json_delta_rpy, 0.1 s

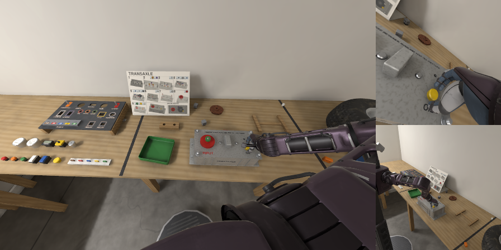R 318 -426 115, 0 0 -100, 80 -60 0, 32, tips 12 17 104, 20 61 105, 5 62 105, -8 33 56, -17 33 50. Base. Head -20 50. Camera 122 -30 669, 60 -22 -77, -34 -94 0

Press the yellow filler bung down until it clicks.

{"arm": {"position": {"x": 0.2, "y": 0.4, "z": -1.2}, "grip": 0.40}}
